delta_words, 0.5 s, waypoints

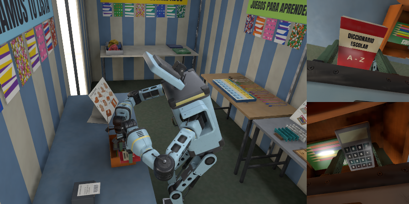R -199 1005 1249, 1 100 1, -23 0 97, 65. L -106 877 994, 1 100 0, -21 1 98, 81. Base. Camera 1041, 2 46 89, 100 -4 0

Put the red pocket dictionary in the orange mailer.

R down 3 tipaway 0 close 9 L right 0 close 10 B500500500
